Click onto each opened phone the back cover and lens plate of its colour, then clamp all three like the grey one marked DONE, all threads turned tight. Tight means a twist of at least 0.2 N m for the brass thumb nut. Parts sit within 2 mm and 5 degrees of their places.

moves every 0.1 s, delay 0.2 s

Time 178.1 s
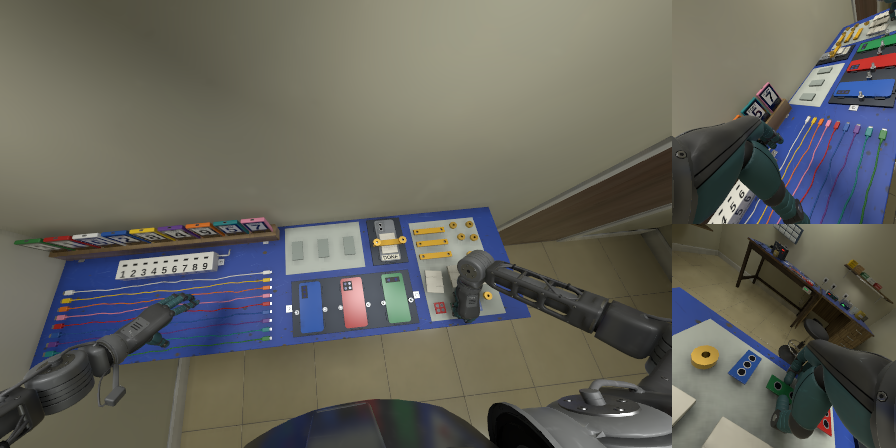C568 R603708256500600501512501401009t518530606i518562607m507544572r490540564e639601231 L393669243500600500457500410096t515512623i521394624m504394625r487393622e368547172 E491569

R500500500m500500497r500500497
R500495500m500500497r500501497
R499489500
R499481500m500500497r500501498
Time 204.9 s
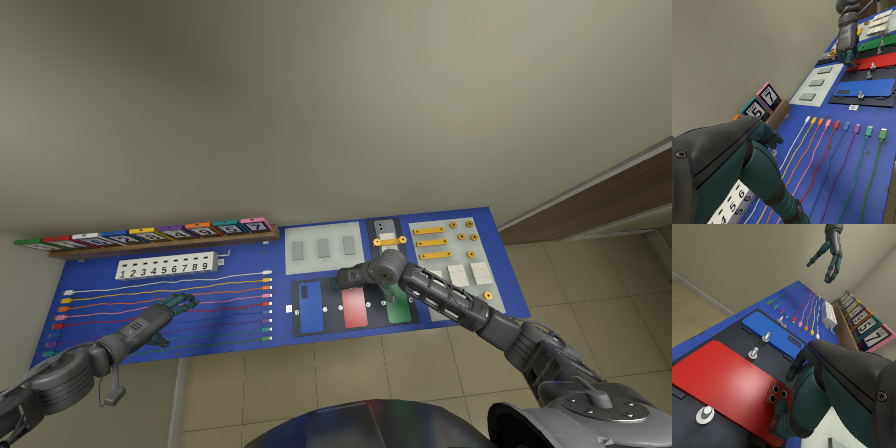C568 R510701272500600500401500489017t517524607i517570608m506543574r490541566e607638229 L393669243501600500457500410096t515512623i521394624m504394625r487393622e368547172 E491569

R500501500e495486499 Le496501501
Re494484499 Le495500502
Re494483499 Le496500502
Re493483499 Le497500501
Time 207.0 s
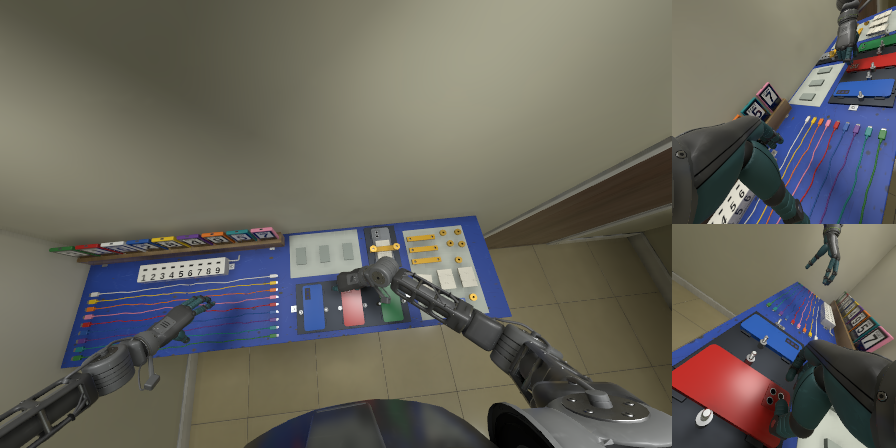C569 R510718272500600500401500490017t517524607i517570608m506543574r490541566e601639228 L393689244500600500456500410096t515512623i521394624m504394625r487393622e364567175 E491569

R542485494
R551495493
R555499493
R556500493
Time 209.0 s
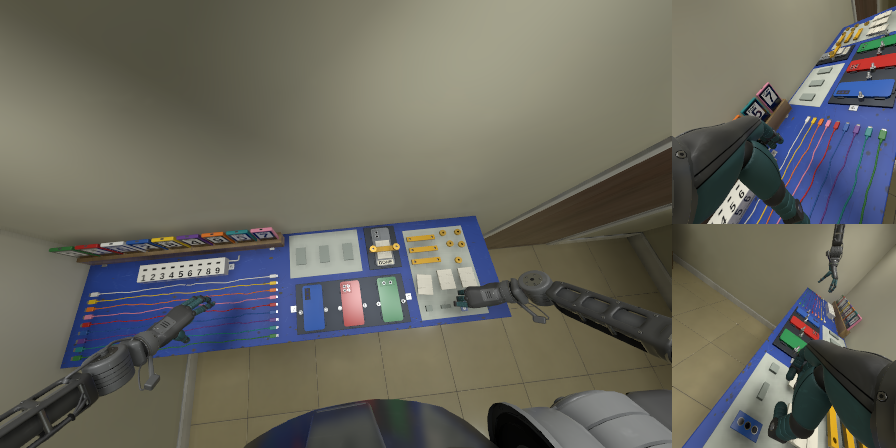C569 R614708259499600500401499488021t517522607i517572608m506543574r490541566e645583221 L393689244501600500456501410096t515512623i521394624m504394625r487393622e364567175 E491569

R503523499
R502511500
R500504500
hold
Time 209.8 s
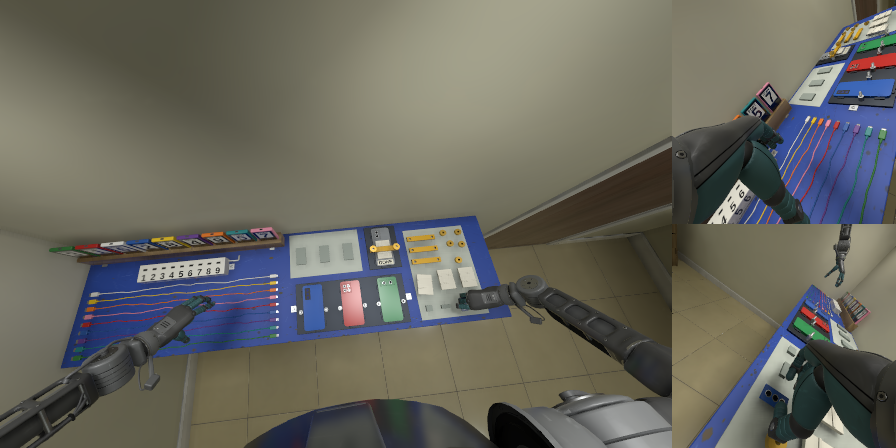C569 R620721258500600500401500488021t517522607i517572608m506543574r490541566e640600215 L393689244500600500456500410096t515512623i521394624m504394625r487393622e364567175 E491569

R499516501
R500514500
R500510500
R500505500
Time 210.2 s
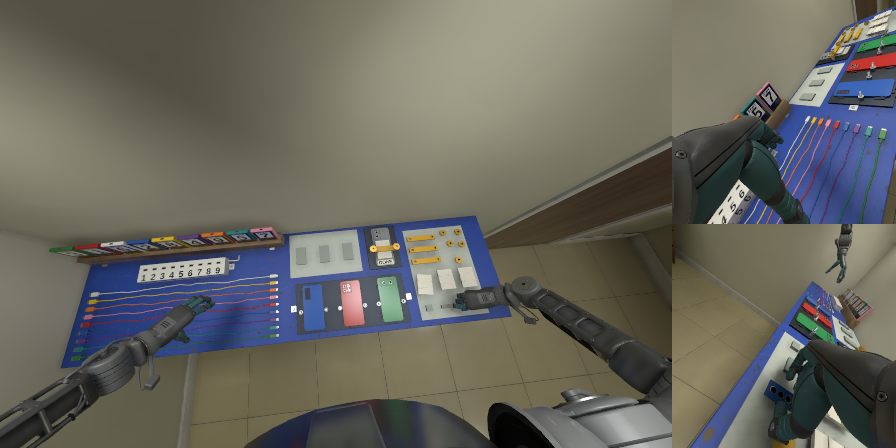C569 R620726258500600500401500489021t517522607i517572608m506543574r490541566e637605215 L393689244500600500456500410096t515512623i521394624m504394625r487393622e364567175 E491569

hold
hold
Rt500505500i500495500
hold
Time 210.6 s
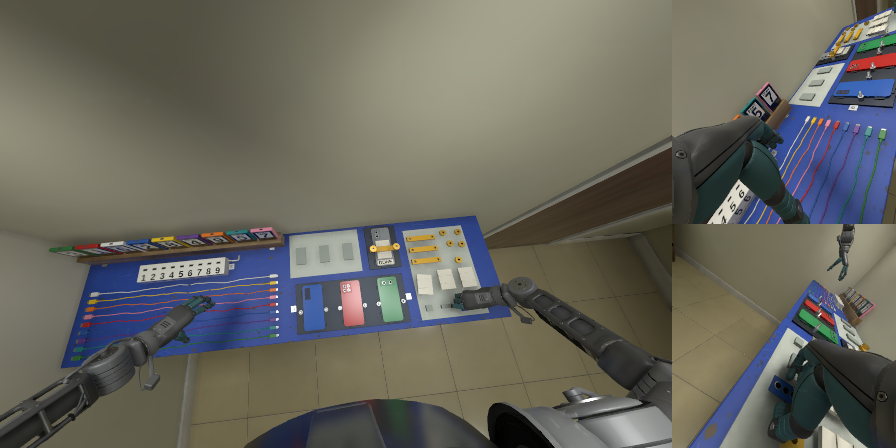C569 R620729258501600500401501489021t517521607i517572608m506543574r490541566e635608215 L393689244500600500456500410096t515512623i521394624m504394625r487393622e364567175 E491569

Ri500495500
Rt500503500i501495500
Ri501495500
Rt500502500i501495500
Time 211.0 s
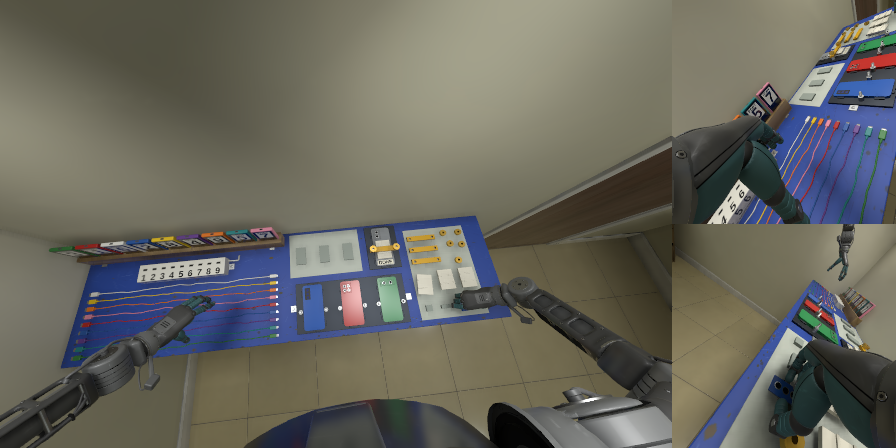C569 R620729258501600500401501489015t517526607i517567608m506543574r490541566e635608215 L393689244500600500456500410096t515512623i521394624m504394625r487393622e364567175 E491569

Rt500499499i500499499
Rt500502498i500498498m500500498r500500498
Ri500498498m500500497r500500497
Rt500504499i500496499m500500497
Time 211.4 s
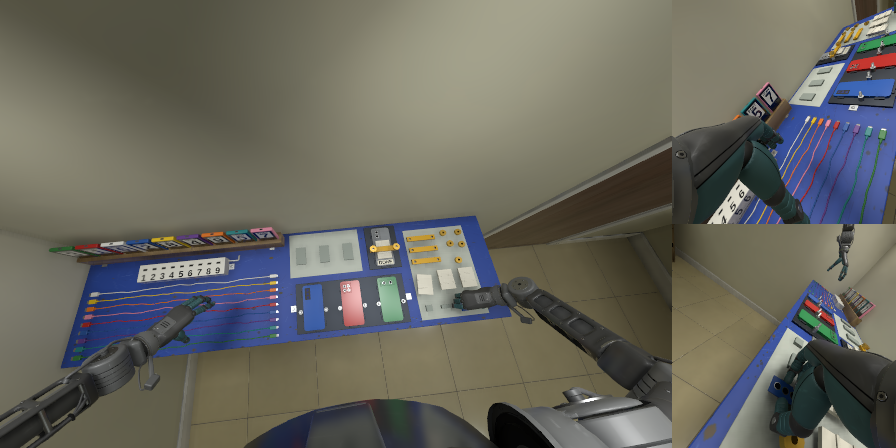C569 R620729258501600500401500489012t517526607i518564608m506543574r490541566e635608215 L393689244500600500456500410096t515512623i521394624m504394625r487393622e364567175 E491569

Rm500500497r500500497
Rm500500497r500500497
Rm500500497
R500499500i501495498m500500497r500500497
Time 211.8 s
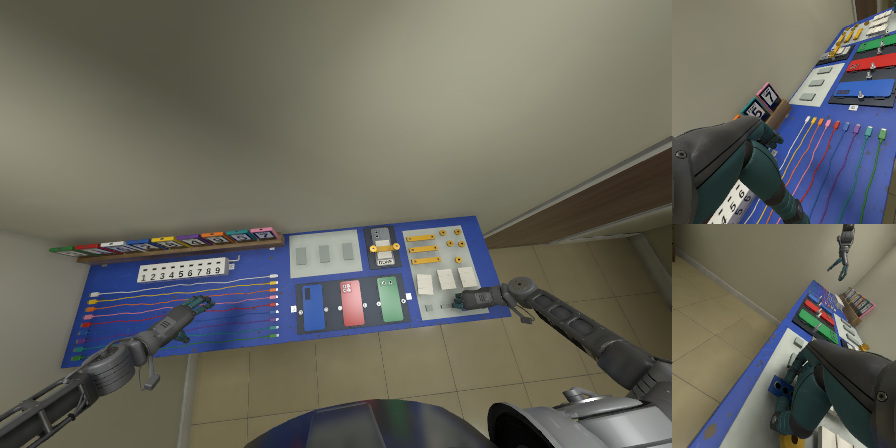C569 R620729258501600500401501489011t517528606i518563608m507544571r490541563e635608215 L393689244500600500456500410096t515512623i521394624m504394625r487393622e364567175 E491569

R499494500
R499488500m500500497r500501498
R500479499
R499470500
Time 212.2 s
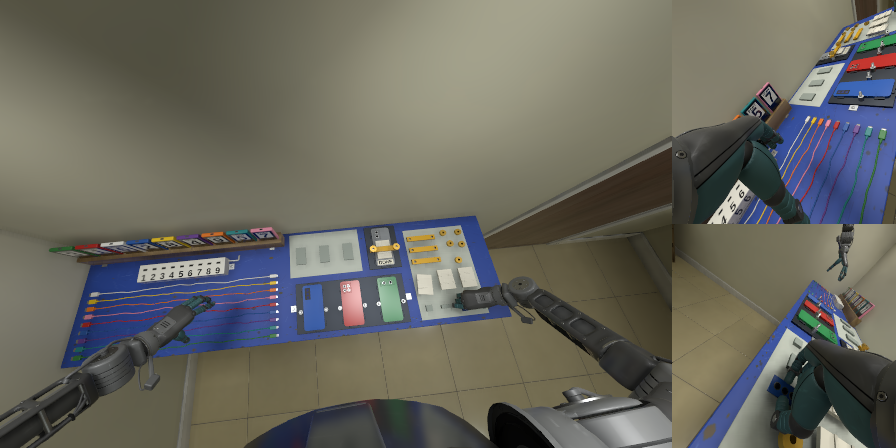C569 R620728258501600500401501489010t518529606i518563607m507544567r490541559e636607215 L393689244500600500456500410096t515512623i521394624m504394625r487393622e364567175 E491569

R496462501500501500500m500501499r500501499
R491459502e517447519
R477467502e512452529
R461480503e504473525
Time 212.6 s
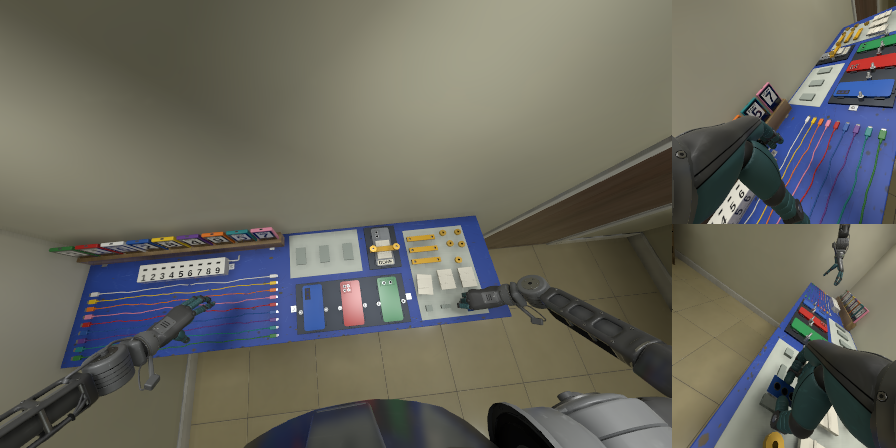C569 R619716258501600500401501489010t518529607i518562607m507544565r490542558e642594215 L393689244501600500456500410096t515512623i521394624m504394625r487393622e364567175 E491569

R449492502e500496509
R445497504e498512497
R443500504500500501500e496522494
R442500505
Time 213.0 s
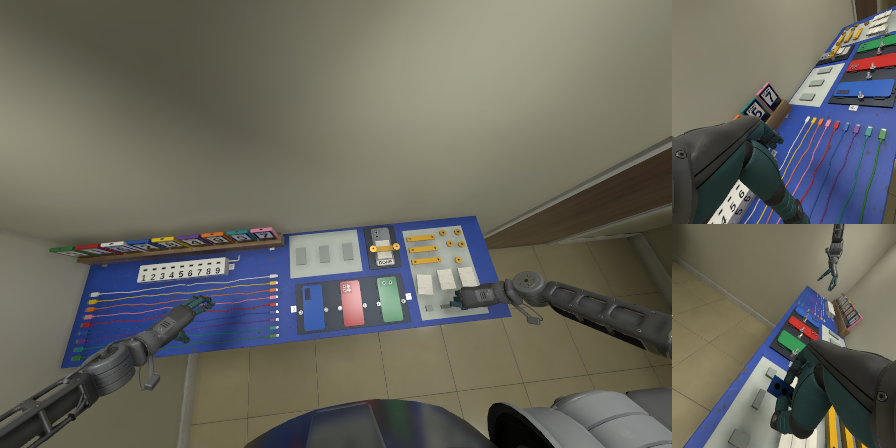C569 R604706259501600500401501489010t518529607i518562607m507545565r490542557e645581224 L393689244500600500456500410096t515512623i521394624m504394625r487393622e364567175 E491569

R442501504
R442500504
R443500504500499500500
R443500503
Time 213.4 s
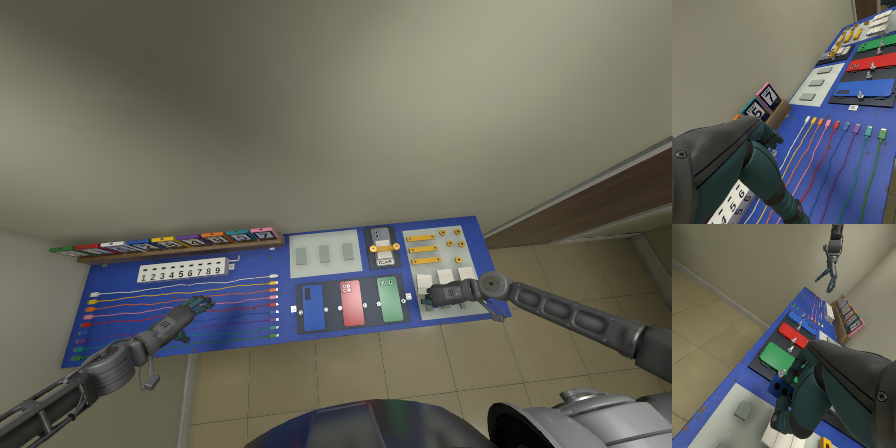C569 R580706261500600500401500489010t518529607i518562607m507545565r490542557e642592222 L393689244500600500456500410096t515512623i521394624m504394625r487393622e364567175 E491569

R443500503
R443500504
R444500504
R443500504
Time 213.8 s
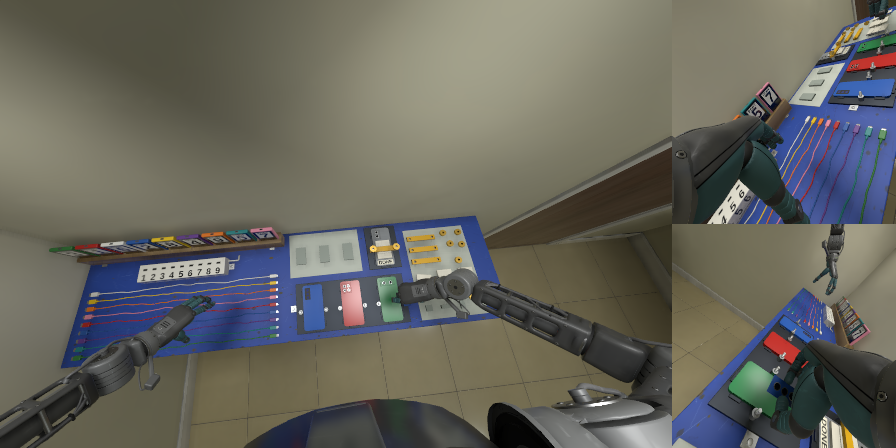C569 R556706262501600500401501489010t518529607i518562607m507545565r490542557e636607221 L393689244500600500456500410096t515512623i521394624m504394625r487393622e364567175 E491569

R443500504
R443500504
R444499503e460535504
R444499503500499501500t500502498i500497499e457532505
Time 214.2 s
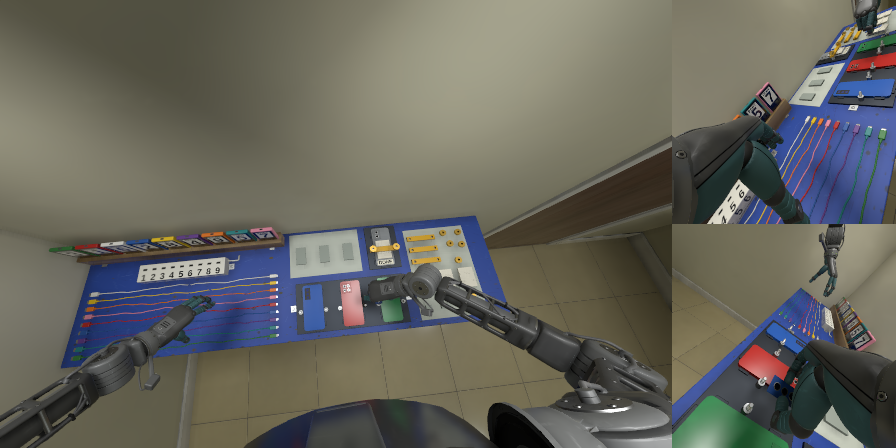C569 R532707264501600500401501489010t518529607i518562607m507545565r490542557e623624222 L393689244500600500456500410096t515512623i521394624m504394625r487393622e364567175 E491569

R443500503
R443500504
R443500504
R444500504
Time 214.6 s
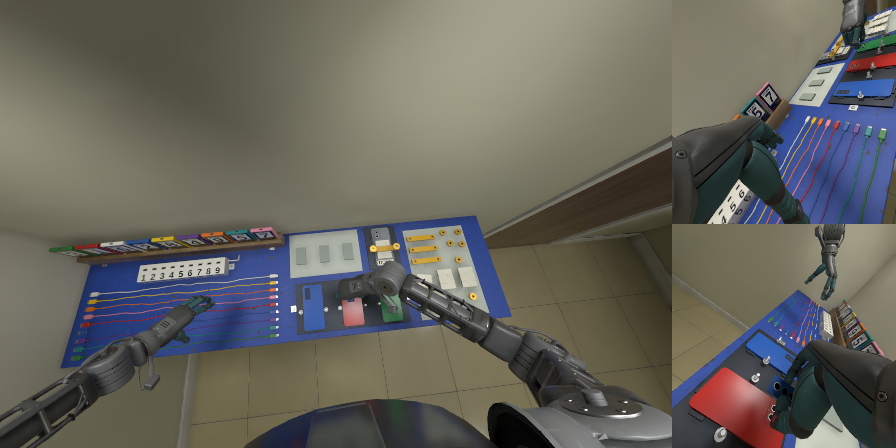C569 R508706266500600500401500488010t518529607i518562607m507545565r490542557e605638225 L393689244500600500456500410096t515512623i521394624m504394625r487393622e364567175 E491569

R446502503
R450507502
R463520502
R477533502501500500500
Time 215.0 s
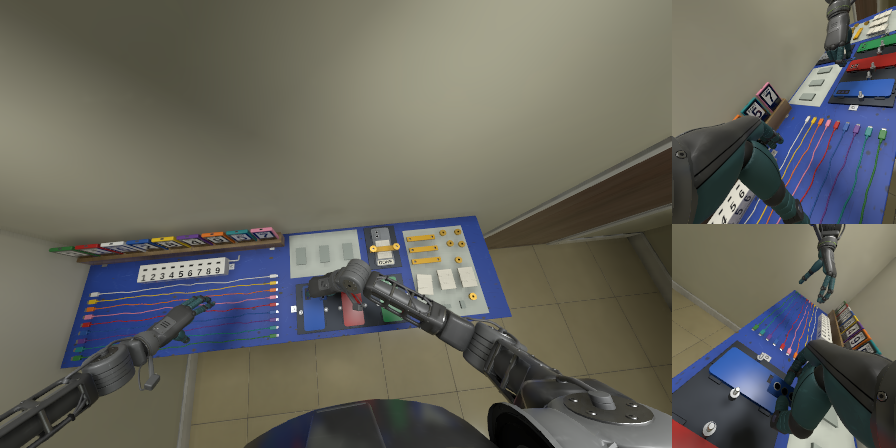C569 R485707267500600500401500489010t518529607i518562607m507545565r490542557e585645230 L393689244500600500456500410096t515512623i521394624m504394625r487393622e364567175 E491569

R490534501
R495525500
R499514500
hold
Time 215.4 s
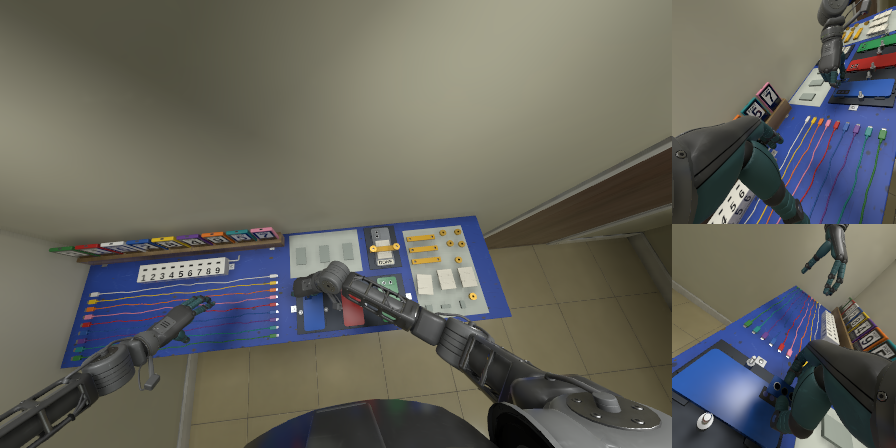C569 R473718268500600500401500488010t518529607i518562607m507545565r490542557e572647232 L393689244500600500456500410096t515512623i521394624m504394625r487393622e364567175 E491569

R500501500
R500500500
hold
R500500500500500497500
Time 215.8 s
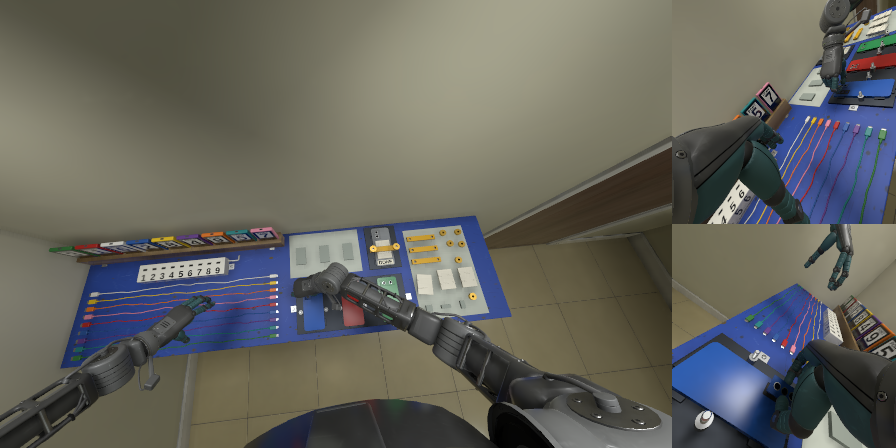C569 R473722268500600500401500488010t518529607i518562607m507545565r490542557e571647232 L393689244500600500456500410096t515512623i521394624m504394625r487393622e364567175 E491569

R499501500501500494500
R496502499502500490500
R496504499502501487500
R496505500502501487500
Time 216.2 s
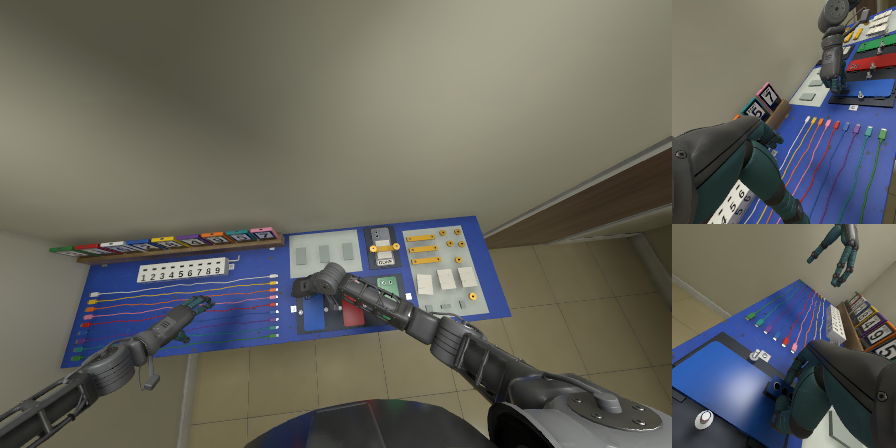C569 R472722268506600501401506489010t518529607i518562607m507545565r490542557e569647233 L393689244500600500456500410096t515512623i521394624m504394625r487393622e364567175 E491569

R499506500502500490500
R501508499502500494500
R502509500t500502499i500498500
R502507501t500501499i500499500
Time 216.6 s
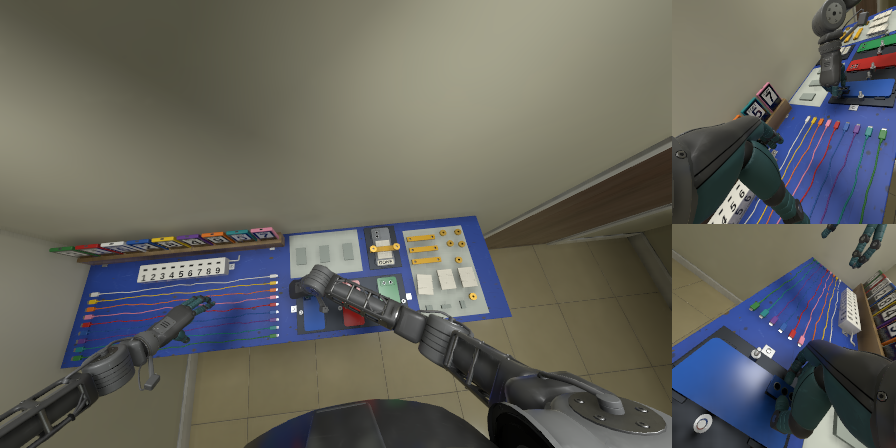C569 R472724268522597504403522490010t518529607i518562607m507545565r490542557e562647234 L393689244500600500456500410096t515512623i521394624m504394625r487393622e364567175 E491569

Rt500499500i500501500
Rt499497500i499503501
Rt499495501i499506501
Rt499492501i499510502m500499504r500499503
